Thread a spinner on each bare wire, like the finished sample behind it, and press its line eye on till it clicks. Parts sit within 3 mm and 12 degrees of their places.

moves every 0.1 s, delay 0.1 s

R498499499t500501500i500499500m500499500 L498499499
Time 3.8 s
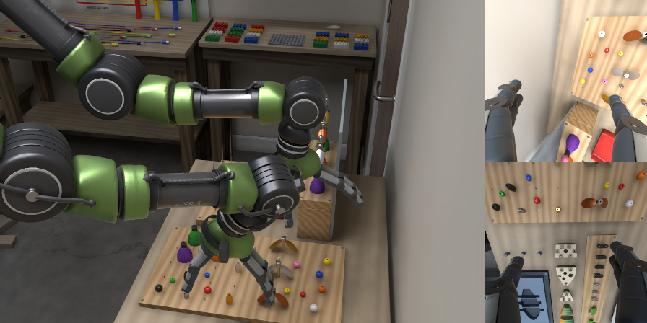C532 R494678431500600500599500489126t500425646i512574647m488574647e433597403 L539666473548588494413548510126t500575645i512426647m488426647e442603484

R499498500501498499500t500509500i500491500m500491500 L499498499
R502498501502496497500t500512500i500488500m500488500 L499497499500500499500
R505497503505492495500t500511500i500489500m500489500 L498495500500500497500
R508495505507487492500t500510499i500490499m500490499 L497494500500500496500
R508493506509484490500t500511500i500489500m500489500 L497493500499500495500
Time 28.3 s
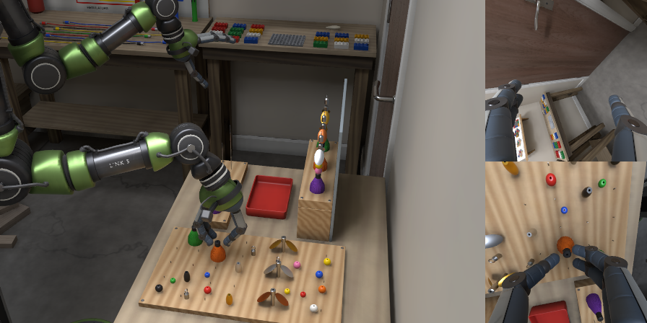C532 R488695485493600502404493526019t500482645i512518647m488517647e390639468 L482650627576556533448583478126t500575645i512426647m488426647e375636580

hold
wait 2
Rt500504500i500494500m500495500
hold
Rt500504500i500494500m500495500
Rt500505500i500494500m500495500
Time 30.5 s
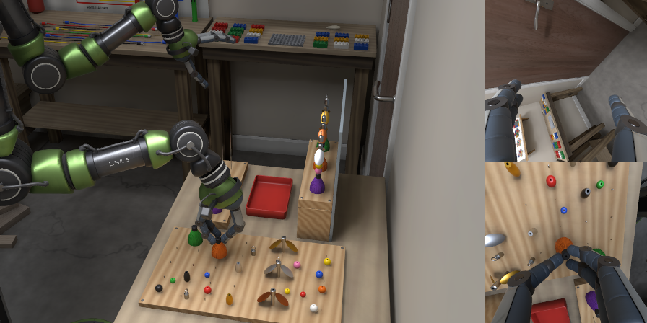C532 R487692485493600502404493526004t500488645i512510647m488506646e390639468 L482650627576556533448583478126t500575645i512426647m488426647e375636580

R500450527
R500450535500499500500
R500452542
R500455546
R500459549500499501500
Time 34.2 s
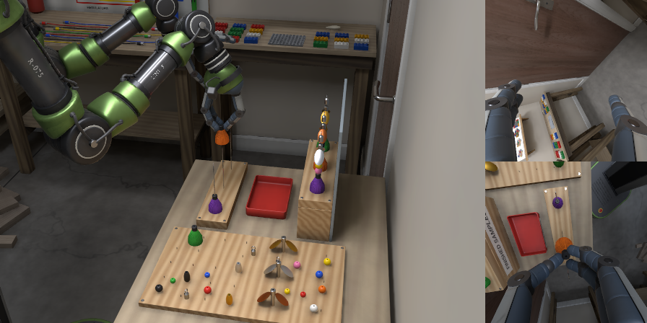C532 R488658547493600502403493523003t500488645i512510647m488506646e419634492 L482650627576556533448583478126t500575645i512426647m488426647e374636580

R499503499
R499503499
hold
hold
hold
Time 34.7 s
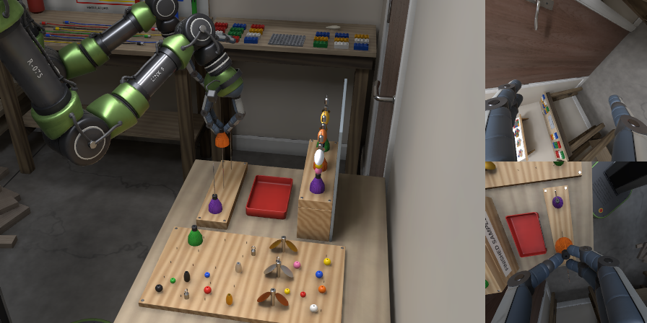C532 R488660547493600502403493523003t500488645i512510647m488506646e418634492 L482650627576556533448583478126t500575645i512426647m488426647e375636580

R499507499
R499515499
R500526499
R500533499
R500539499
R499542499
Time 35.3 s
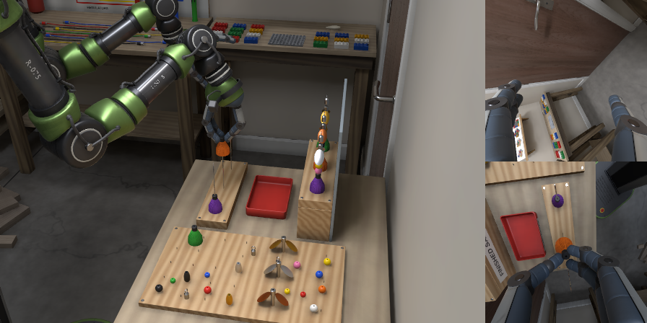C532 R488668547493600502403493523003t500488645i512510647m488506646e417634490 L482650627576556533448583478126t500575645i512426647m488426647e375636580

R499542499
R499540499
R499533499
R499524499
R499513499
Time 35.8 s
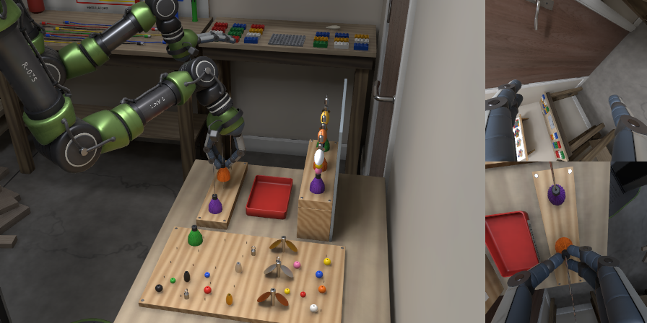C532 R488686547493600502403493523003t500488645i512510647m488506646e415635488 L482650627576556533448583478126t500575645i512426647m488426647e375636580

hold
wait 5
R500499499
hold
hold
hold
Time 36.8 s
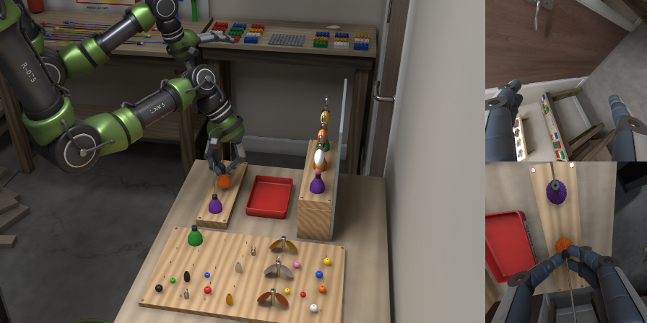C532 R488689547493600502403493523003t500488645i512510647m488506646e415636488 L482650627576556533448583478126t500575645i512426647m488426647e375636580

Rt500501500i500497499
Rt500501500i500499500
Rt500498500i500502500m500502500
Rt500497500i500503500m500503500
Rt500496499i500504499m500505500
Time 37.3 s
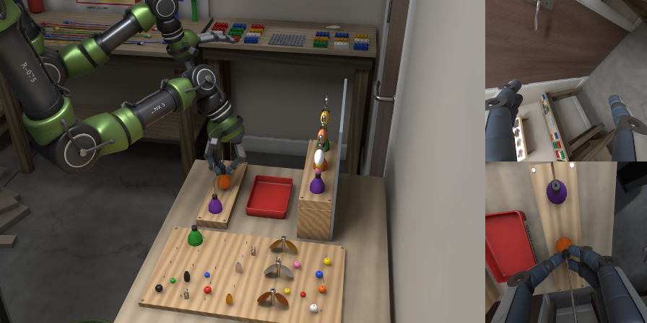C532 R488689547493600502403493523007t500486645i512512648m488507646e415636488 L482650627576556533448583478126t500575645i512426647m488426647e375636580

Rt500494500i500507500m500509501
Rt500497500i500505499
hold
Rm500503500
hold
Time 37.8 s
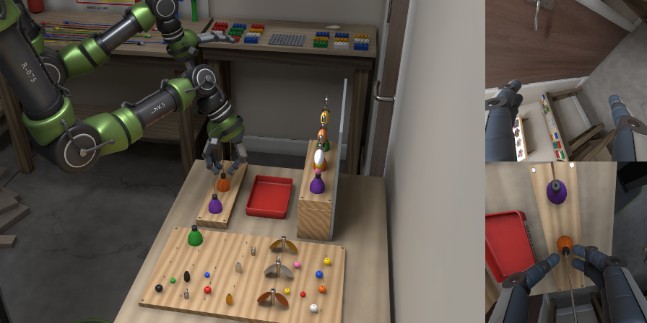C532 R488689547493600502403493523018t500482645i512517647m488516647e415636488 L482650627576556533448583478126t500575645i512426647m488426647e375636580

R499495499
R499488499
R499475499
R499460500
R499446498
R498438495
